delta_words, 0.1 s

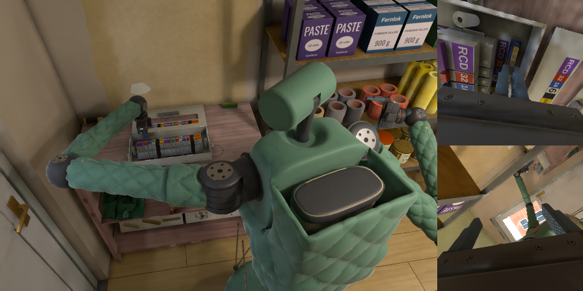R 615 867 1057, -99 -5 13, -10 92 -37, 110. L -395 1094 1162, 0 100 1, -15 -1 99, 7. Base. Camera 1139, -2 71 71, 100 2 0

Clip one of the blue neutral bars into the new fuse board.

R up 1 near 1 tipaway 0 L right 1 down 12 near 1 tipaway 0 close 7 B500500500
